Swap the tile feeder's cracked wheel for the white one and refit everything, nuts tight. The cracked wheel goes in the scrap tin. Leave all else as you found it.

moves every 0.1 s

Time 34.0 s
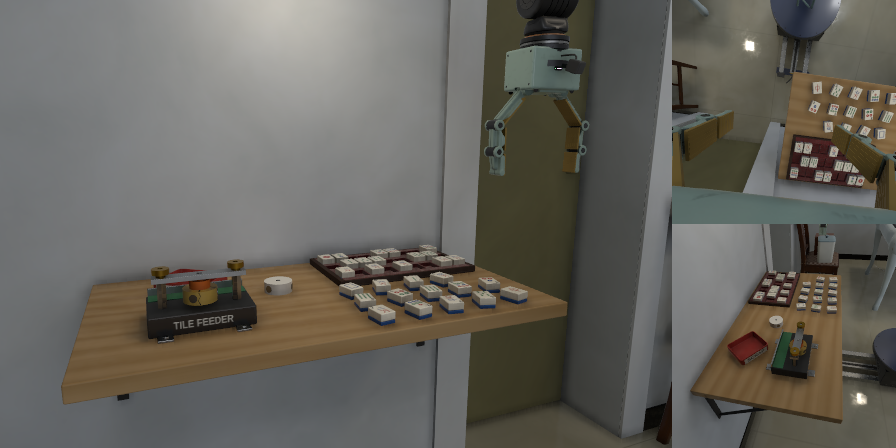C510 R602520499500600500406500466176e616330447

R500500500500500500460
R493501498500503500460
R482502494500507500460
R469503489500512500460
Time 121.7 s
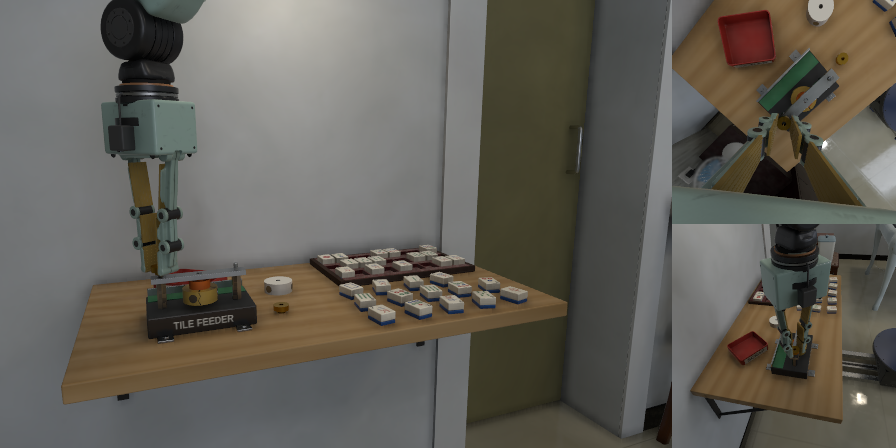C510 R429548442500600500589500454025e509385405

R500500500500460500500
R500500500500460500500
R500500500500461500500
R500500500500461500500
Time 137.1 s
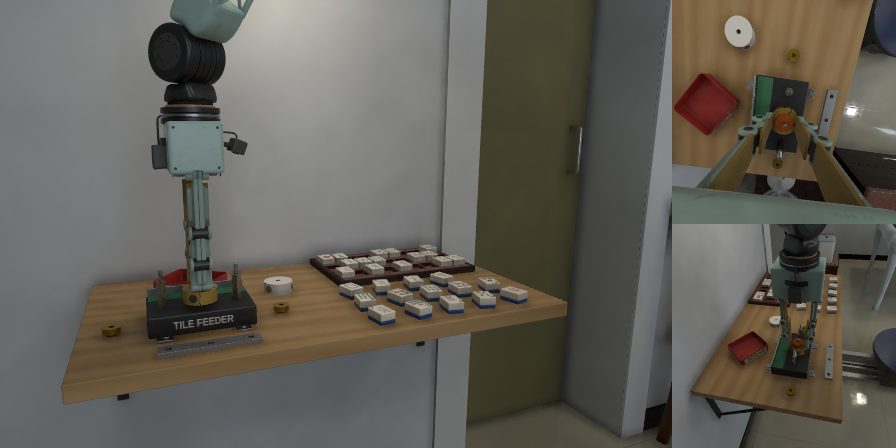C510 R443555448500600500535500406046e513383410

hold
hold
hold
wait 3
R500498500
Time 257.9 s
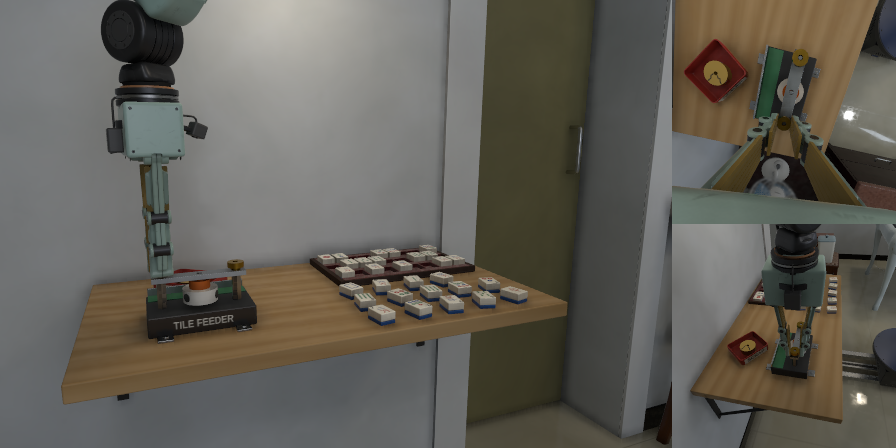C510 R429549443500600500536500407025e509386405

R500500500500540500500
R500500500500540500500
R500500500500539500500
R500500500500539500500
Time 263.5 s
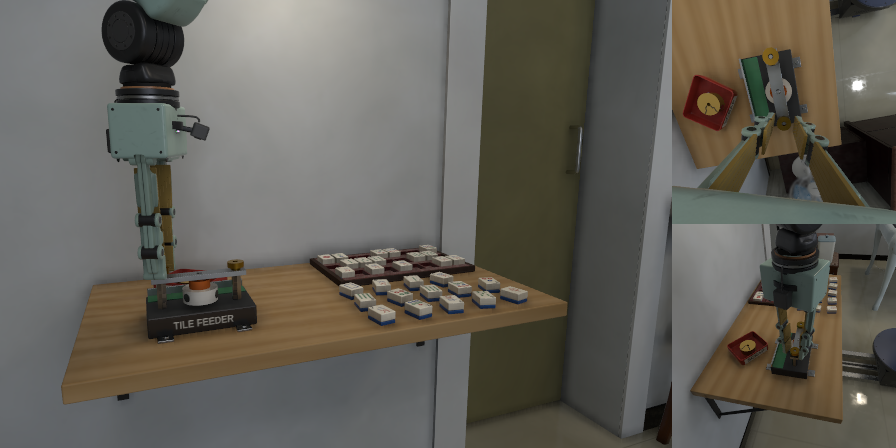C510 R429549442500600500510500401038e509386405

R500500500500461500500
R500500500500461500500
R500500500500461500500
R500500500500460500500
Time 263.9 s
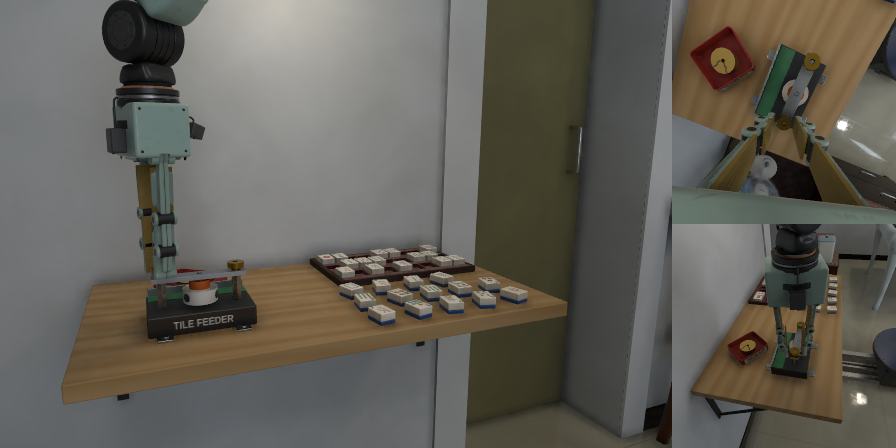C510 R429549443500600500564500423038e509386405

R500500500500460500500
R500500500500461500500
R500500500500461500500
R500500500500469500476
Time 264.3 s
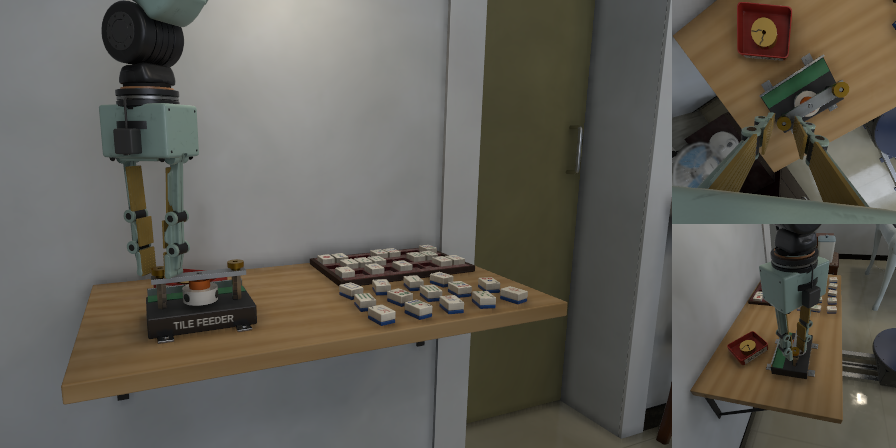C510 R429549443500600500596500472038e509386405

R500499500500485500500
hold
hold
R500501500
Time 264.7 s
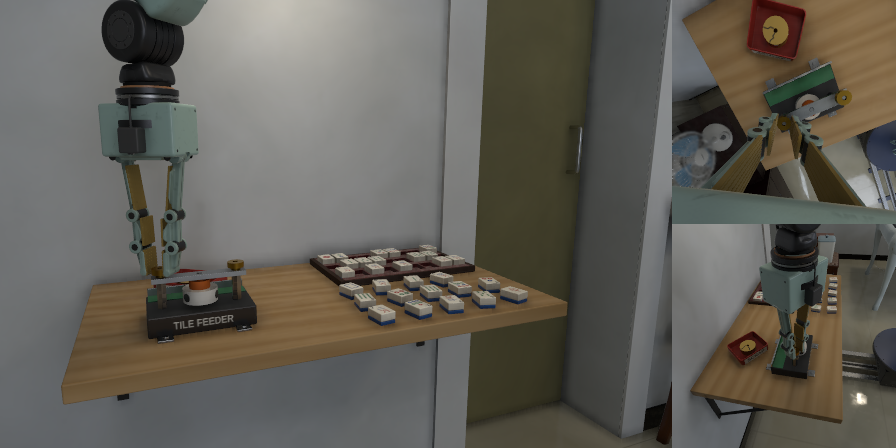C510 R429549443500600500598500479025e509386405

hold
R500501500500510500500
R500501500500526500500
R500501500500537500500
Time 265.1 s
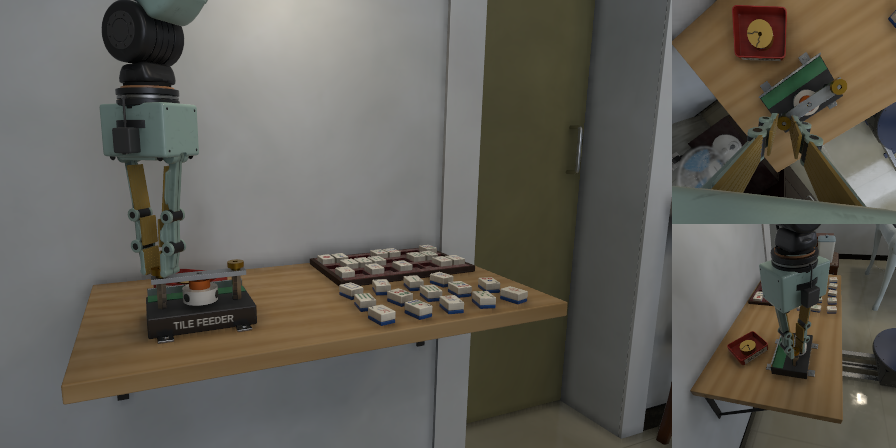C510 R429549443500600500589500455025e509386405

R500501500500540500500
R500501500500540500500
R500501500500540500500
R500501500500540500500
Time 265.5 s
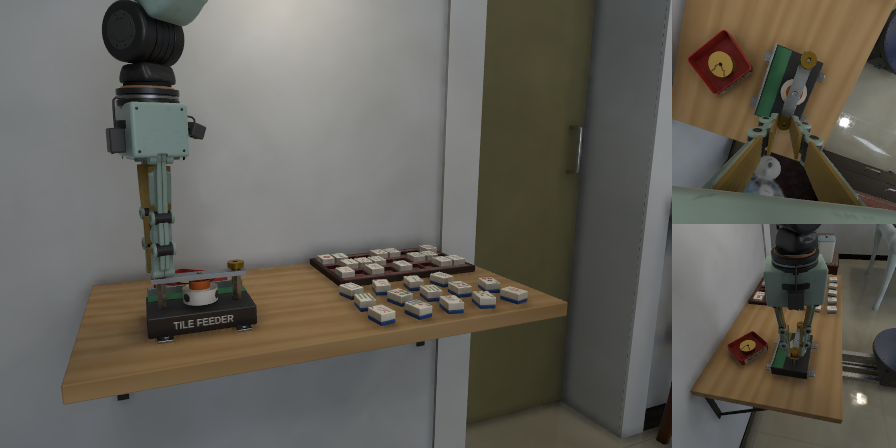C510 R429549442500600500547500412025e509386405

R500501500500541500500
R500501500500540500500
R500501500500540500500
R500501500500541500500
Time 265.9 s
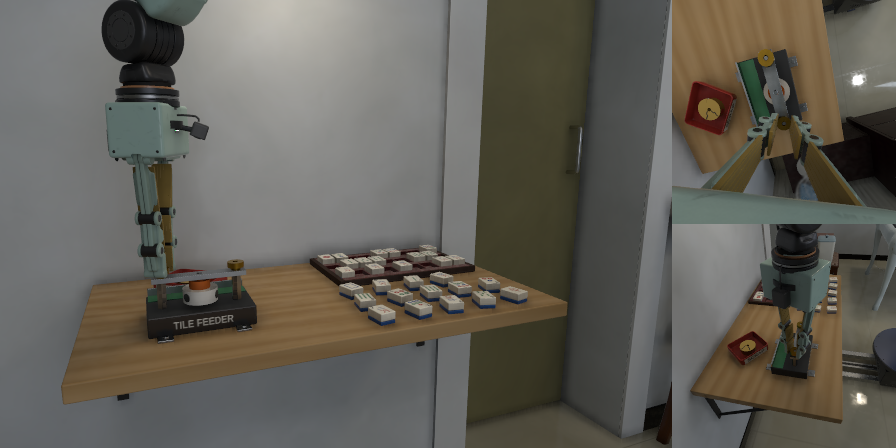C510 R429549442500600500487500401025e509386405

R500501500500541500500
R500501500500540500500
R500501500500540500500
R500501500500540500500
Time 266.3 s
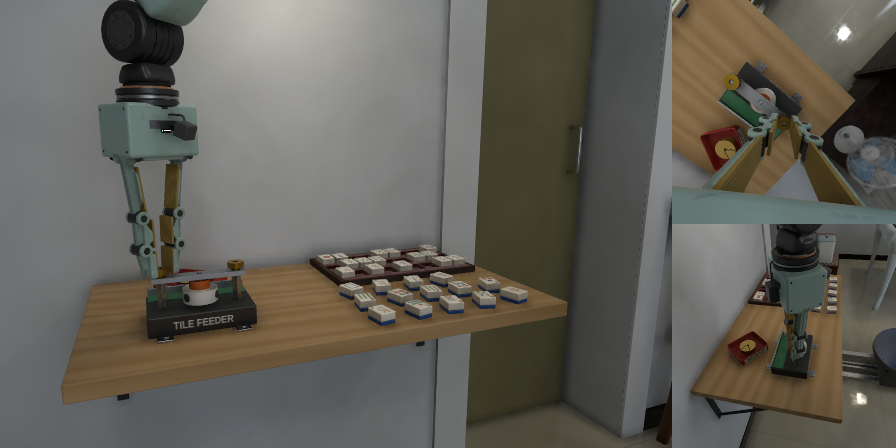C510 R429549442500600500432500426025e509386405

R500501500500540500500
R500501500500540500500
R500501500500540500500
R500501500500540500500
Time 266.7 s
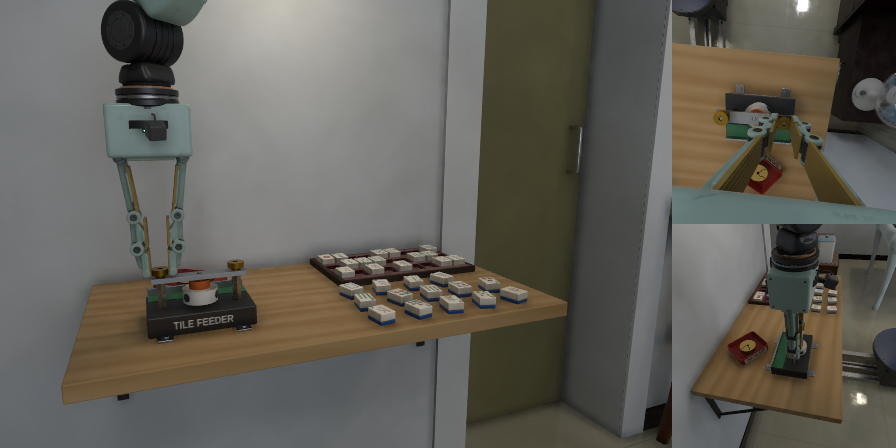C510 R429549442500600500402500478025e509386405

R500501500500541500500
R500501500500541500500
R500501500500540500500
R500501500500540500500
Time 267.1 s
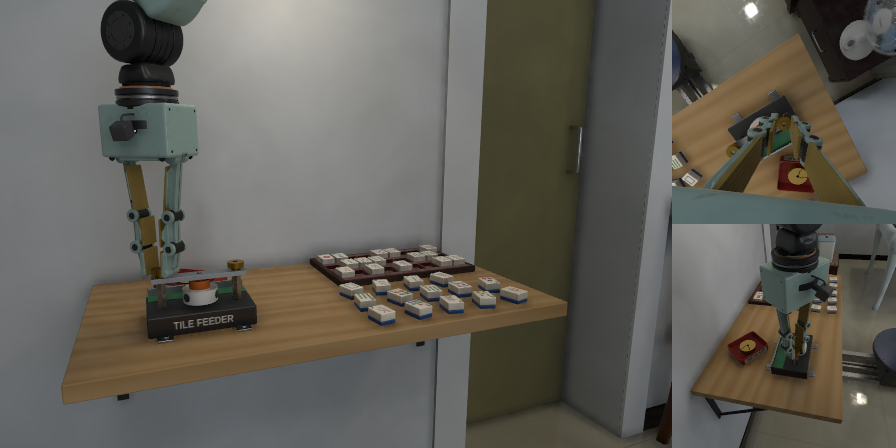C510 R429549442500600500408500539025e509386405

R500501500500539500500
R500501500500536500500
R500501500500531500500
R500501500500526500500
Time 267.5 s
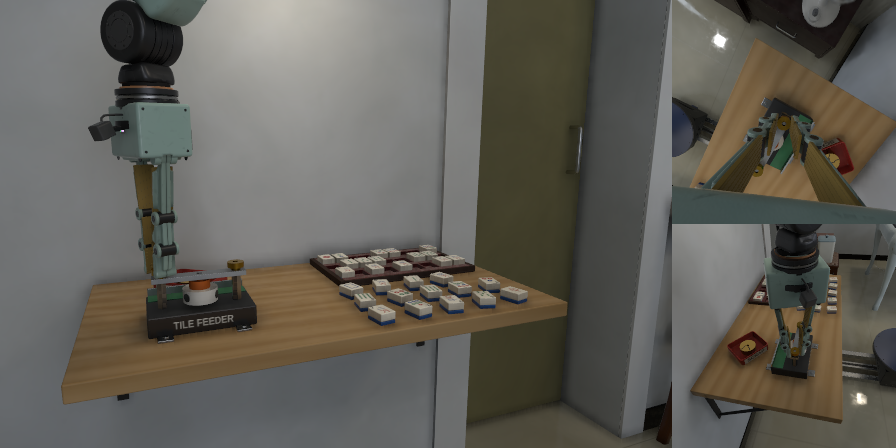C510 R429549442500600500438500578025e509386405

R500501500500522500500
R500501500500519500500
R500501500500516500500
R500501500500514500500
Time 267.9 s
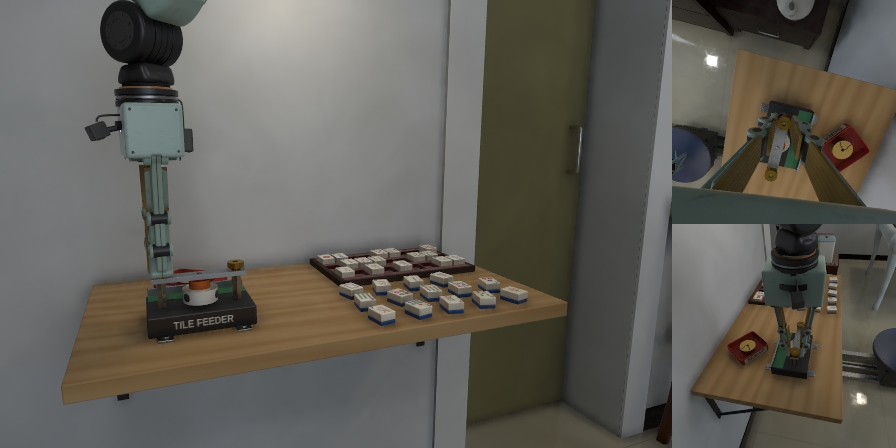C510 R429549442500600500459500591026e509386405

R500501500500511500500
R500501500500506500500
hold
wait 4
R500501500500501500512
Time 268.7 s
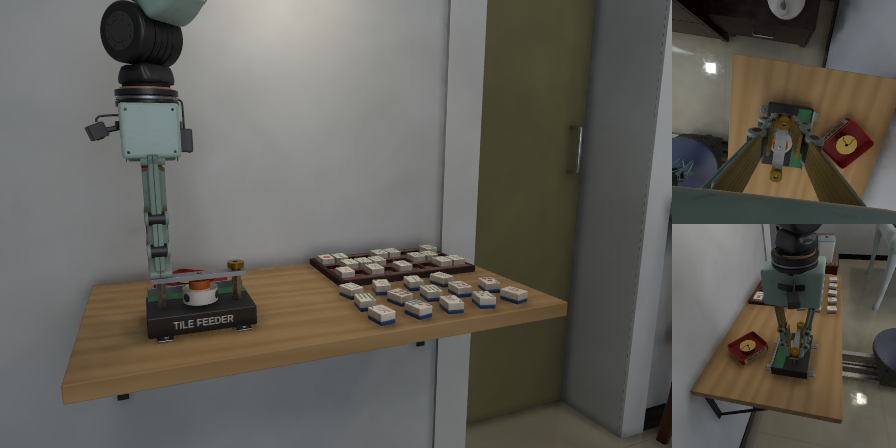C510 R429549442500600500465500594026e509386405

hold
hold
hold
R500499500
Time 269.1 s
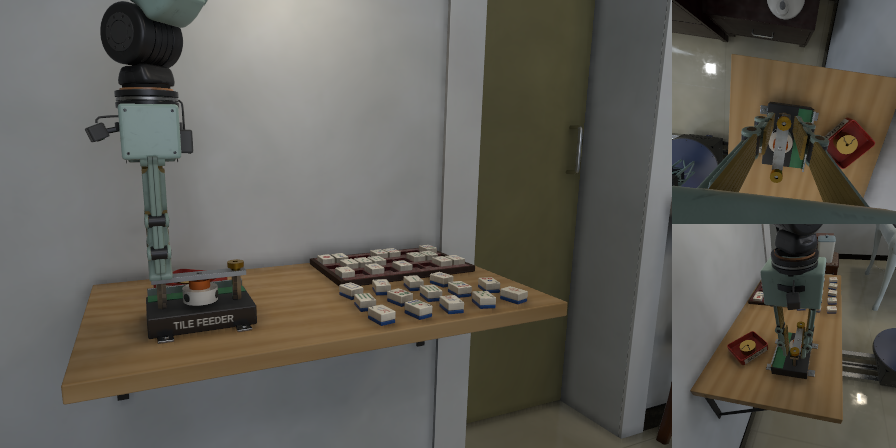C510 R429549442500600500466500594038e509387405

hold
hold
hold
R500498500
R500495500
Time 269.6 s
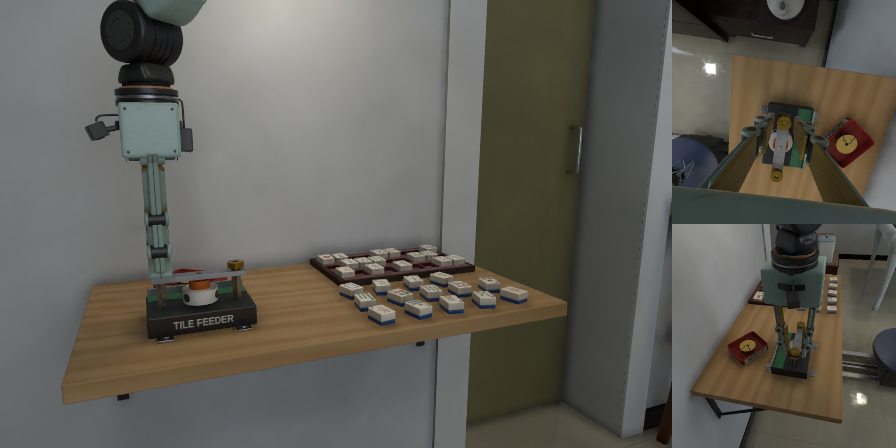C510 R429548442500600500466500594038e509386405

R500491500
R501489501
R509487503500497500500
R519487507500492500500
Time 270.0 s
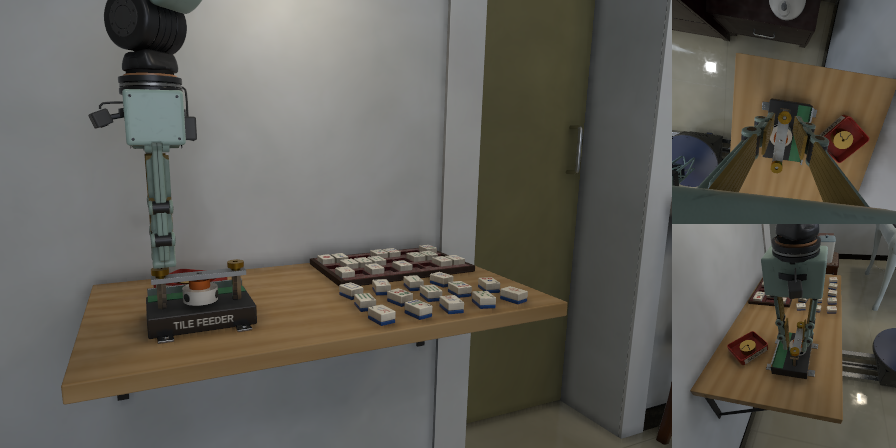C510 R432544443500600500463500593038e511382404

R531490513499487500500
R540496517499484500500
R545500518499482499500
R544501517500482499500
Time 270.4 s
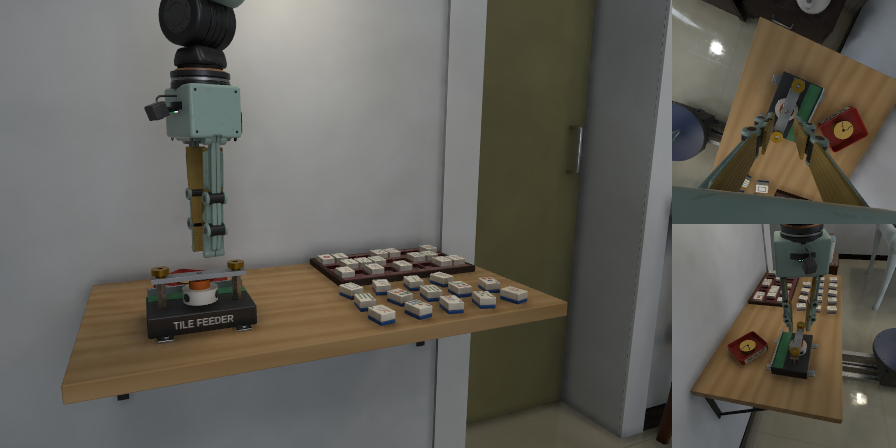C510 R449542450499600500441499581038e519372410

R532506513500487499500
R521513508500492498500
R510515504500496498500
R503514501
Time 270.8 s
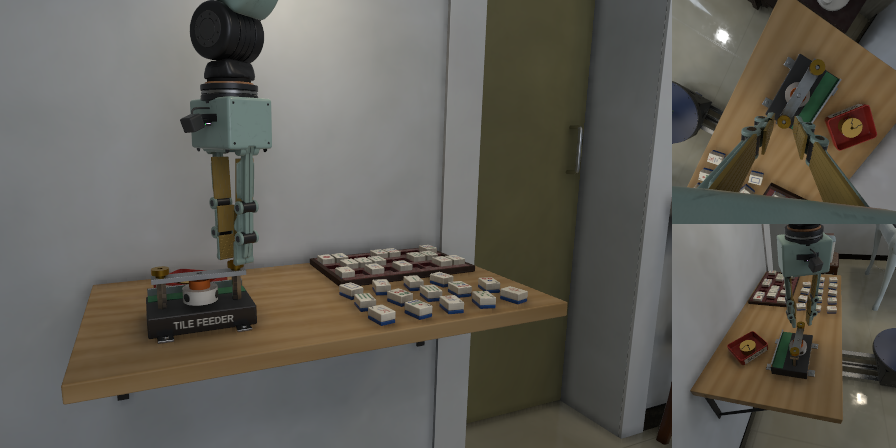C510 R457547453499600500432500574038e522371414

R500509500
R499506500
R500502500
hold
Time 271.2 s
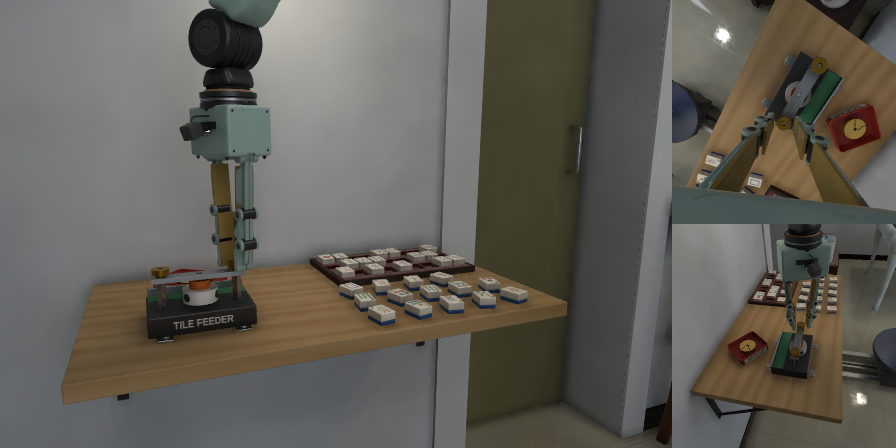C510 R457549453500600500433500574038e521373415

R500500500500500500476
hold
hold
hold
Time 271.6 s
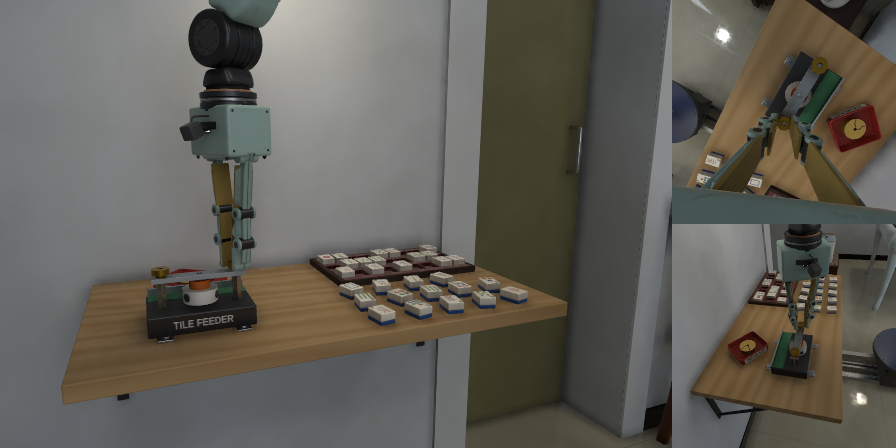C510 R457549453500600500433500574025e521373415

hold
hold
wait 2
R500500500500511500500
R500500500500523500500
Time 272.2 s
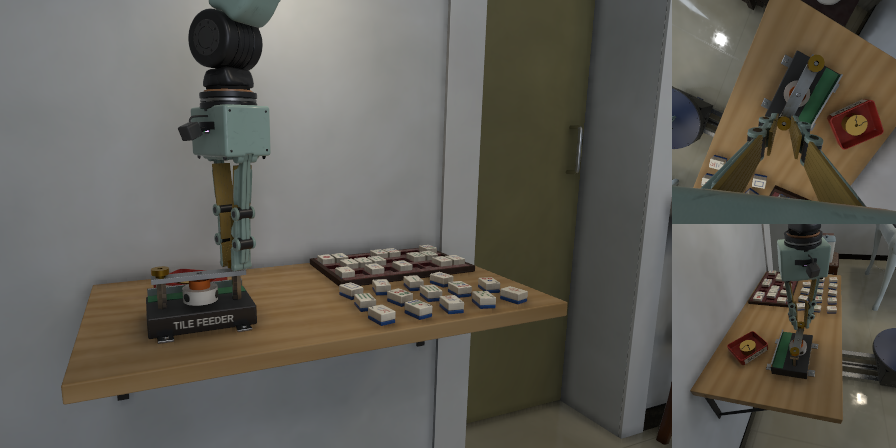C510 R457549453500600500441500581025e521373415

R500500500500526500500
R500500500500523500500
R500500500500519500500
R500500500500516500500
